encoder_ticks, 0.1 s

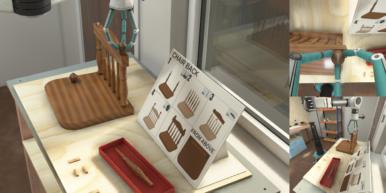R joints 64 88 -64 82 89 -89 163, 411 -726 299, 1 1 -100, -98 -19 -1, 25, tips 0 -18 199, 16 10 199, -17 10 199. Torso joints 492. Base. Camera -964 -1198 1018, 81 23 -54, 27 -96 0
2781,3050,1316,2984,3064,1030,3903,25,0,-18,199,16,10,199,-17,10,199,492,0,0,2048

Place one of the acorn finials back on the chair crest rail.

2779,3053,1315,2991,3061,1034,3902,11,0,-9,196,2,4,194,-3,3,194,492,0,0,2048
